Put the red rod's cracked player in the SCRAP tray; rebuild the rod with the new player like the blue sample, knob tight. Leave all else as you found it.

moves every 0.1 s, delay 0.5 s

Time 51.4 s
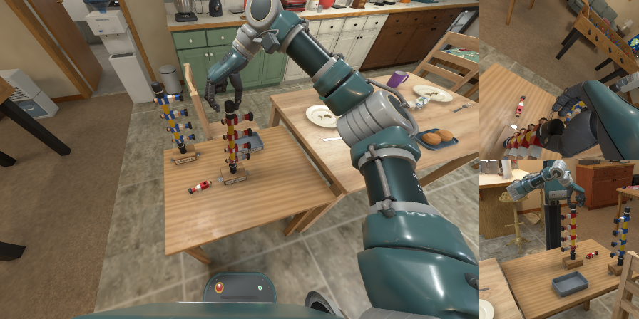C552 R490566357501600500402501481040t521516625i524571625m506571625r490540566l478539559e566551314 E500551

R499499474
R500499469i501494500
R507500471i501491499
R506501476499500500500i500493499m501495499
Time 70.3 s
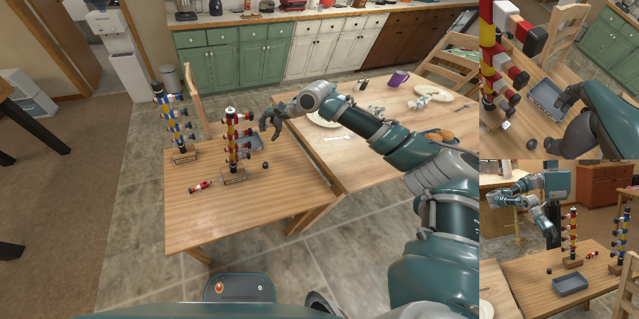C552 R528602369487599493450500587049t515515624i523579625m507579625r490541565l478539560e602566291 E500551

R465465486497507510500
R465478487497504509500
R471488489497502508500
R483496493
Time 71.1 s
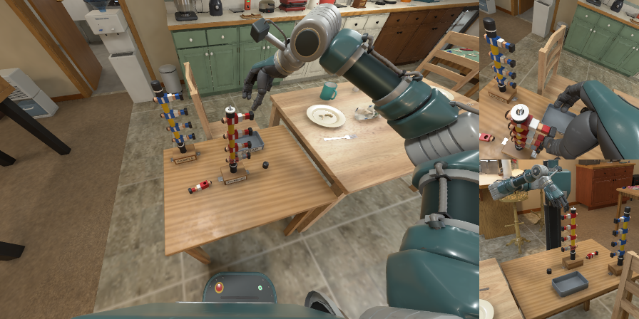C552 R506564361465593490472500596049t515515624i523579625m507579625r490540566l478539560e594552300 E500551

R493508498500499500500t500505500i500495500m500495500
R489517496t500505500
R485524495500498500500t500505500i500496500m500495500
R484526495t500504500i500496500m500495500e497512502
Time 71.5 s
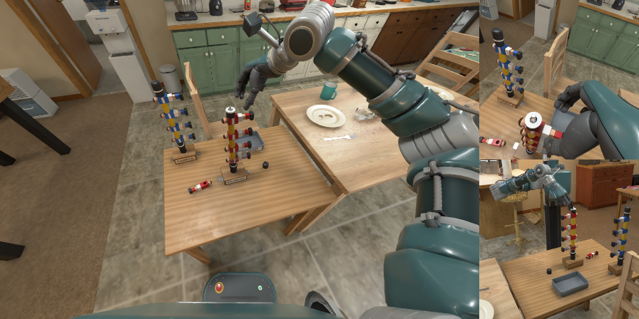C552 R503563360463592489472500596049t515515624i523579625m507579625r490540566l478539560e593552300 E500551

R485523496501499500500t500504500i500496500m500495500e497509502
R489518496t500504500i500496500m500495500e498507501
R494510497t500504500i500496500m500495500
Rt500504500i500496500m500495500
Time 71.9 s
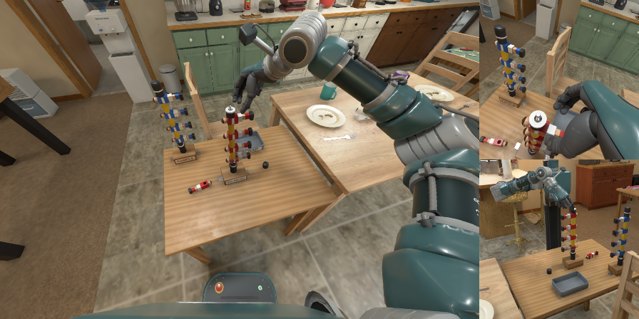C552 R501568359463592489471500596040t515519624i523574625m507574625r490540566l478539560e592554300 E500551

Rt500505500i500496500m500495500
Rt500505500i500496500m500495500
Rt500500499i500496500m500495500
Rt500499500i500496500m499500500
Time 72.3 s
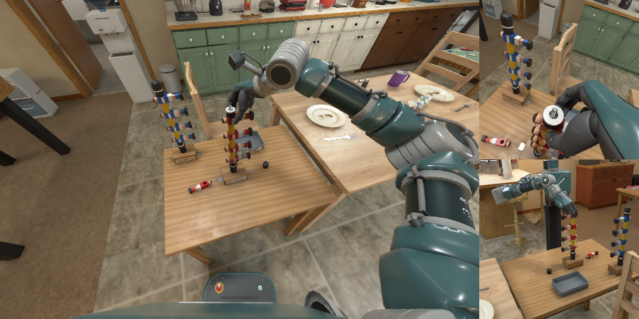C552 R495577358463592489470500595029t515524625i523569625m507568625r490540566l478539560e591558301 E500551

Ri500496500
Ri500496500
Ri500495500
Rt500505499i500499500m501498500
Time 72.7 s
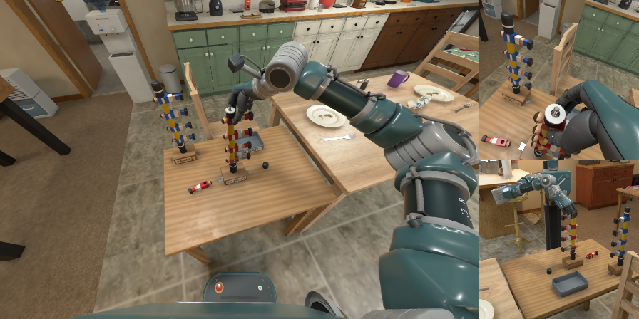C552 R495578358463592489470500595022t515527625i523564625m507563626r490540566l478539560e591558301 E500551

Rt501511498i500498499m500496499r500500499l501500499
Rt501515496i499496498m500494498r500500497l501500497
R498500498t501514496i499494497m500494497
Rt501514496i499492497m500493497r500500497
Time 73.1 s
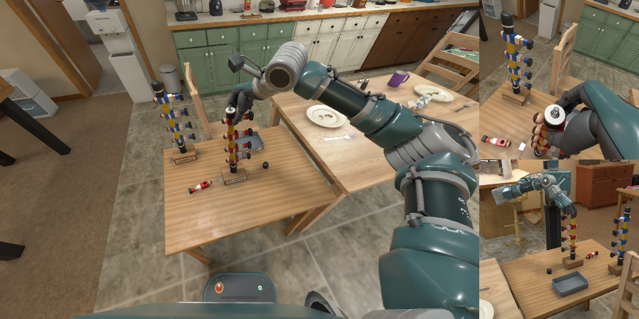C552 R495578358463592489470500595022t515525625i524561626m506563625r490540566l478539560e591558301 E500551

Ri499492498r500500497l501501497
hold
Rr500500497
R499500499r500501497l500500498
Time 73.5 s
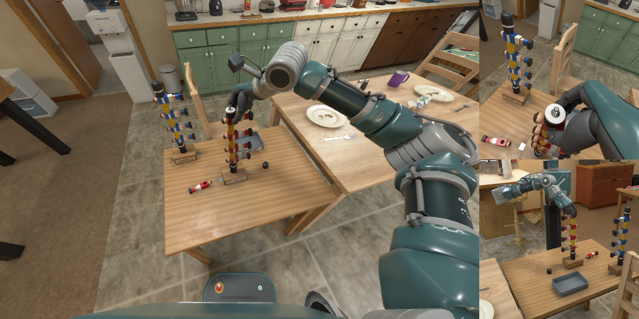C552 R495578357463592489470500595019t515528624i524561625m506562625r490540563l479539557e591558301 E500551

R499496499
R499488499t502514497r500501497l500500498
R498480499501500499500
R498477499501500498500
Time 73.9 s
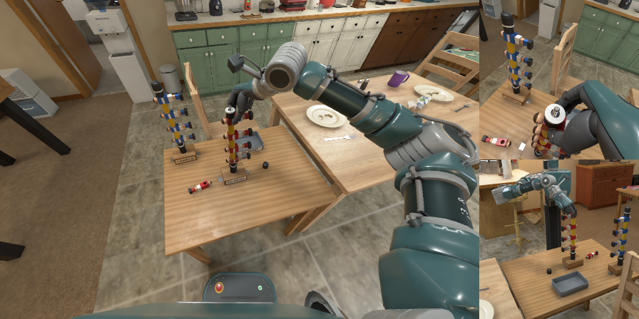C552 R495578357463592489470500595018t515528624i524561626m506562625r490540560l479540555e591558301 E500551

R498477498501500498500r499501499l500501499
R499478498501500498500
R499475499
R499469499t502514496r500502499l500501499
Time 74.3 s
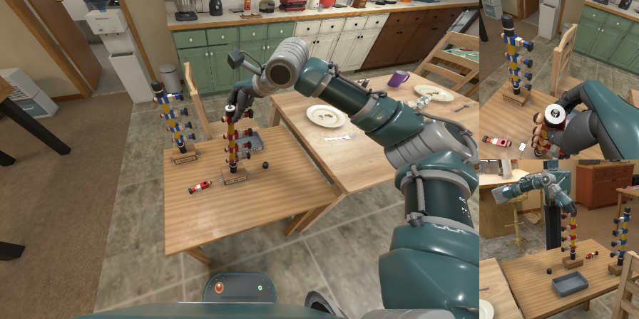C552 R495574357463592489470500595018t515528625i524561626m506562625r490541557l479540552e590556302 E500551

R498470495
R496476488e498485500
R493490476500502499500e503489497
R490506464500504499500
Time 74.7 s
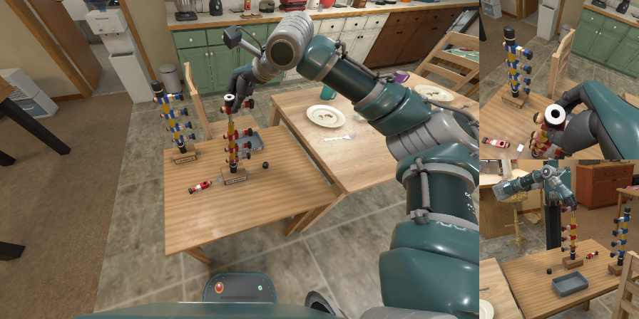C552 R495564357465593490470499595018t515528625i524561626m506562625r490542556l478541551e588551303 E500551

R488522458500504500500
R486534459500503500500
R486542466
R486549474
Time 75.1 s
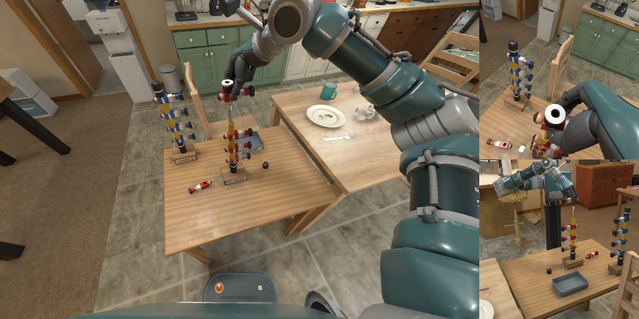C552 R494555353466593490471499596018t515528625i524561626m506562625r490543556l478542551e588545303 E500551

R487553482
R487554485e497528501
R487554486e497528500
R487554487e494529500
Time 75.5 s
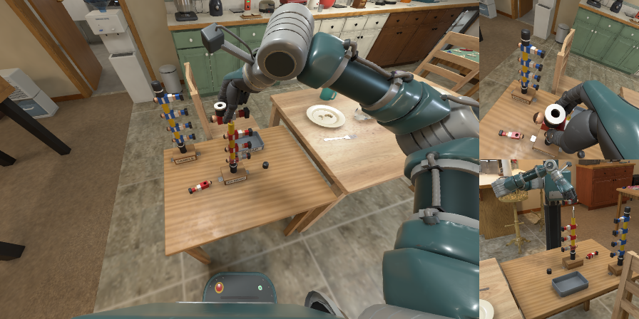C552 R489567337465593492475499597018t515528625i524561626m506562625r490543556l478542551e590550303 E500551

R487554488e494531499
R487555489500499500500e493532498
R486555489
R487555490500499500500
